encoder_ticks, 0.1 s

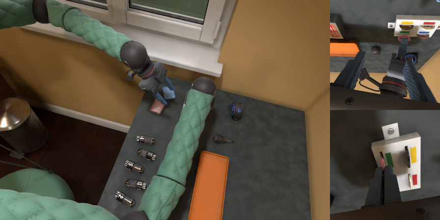R joints 53 41 -52 84 62 -83 -5, 919 -319 53, 21 15 -97, -59 81 -1, 2. L joints 72 13 -79 96 55 -64 17, 797 -254 177, 37 -49 -79, 88 45 13, 60. Torso joints 678. Camera 414 -652 906, 38 40 -83, 79 -61 6
2653,2520,1461,3007,2757,1108,1993,2,2870,2201,1147,3135,2679,1324,2239,60,678

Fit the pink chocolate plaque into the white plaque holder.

2649,2520,1461,3005,2755,1112,1992,3,2870,2201,1147,3135,2679,1324,2239,60,678
